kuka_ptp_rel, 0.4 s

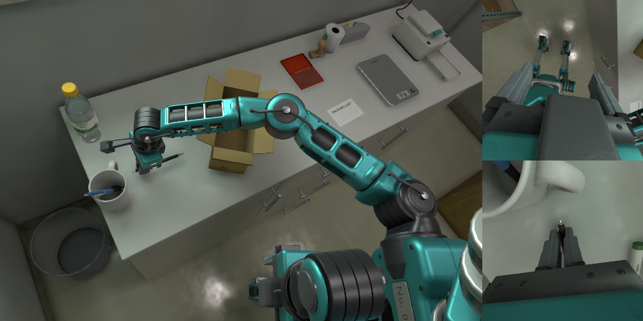R joints 93 40 -114 48 -71 67 -24, 610 -388 38, 14 5 -99, 48 -88 2, 11. L joints 127 5 -85 83 -54 101 -97, 344 -48 355, 0 0 -100, 0 -100 0, 94. Torso joints 140. Camera 489 -23 851, -17 -44 -88, -98 0 18

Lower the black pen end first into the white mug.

R: PTP_REL {A1 8.73, A2 5.24, A3 -6.65, A4 14.81, A5 -10.11, A6 -9.30, A7 22.51}
R: GRIP(0.5)
L: PTP_REL {A1 -0.03, A2 0.06, A3 -0.01, A4 0.08, A5 -0.02, A6 -0.03, A7 0.00}
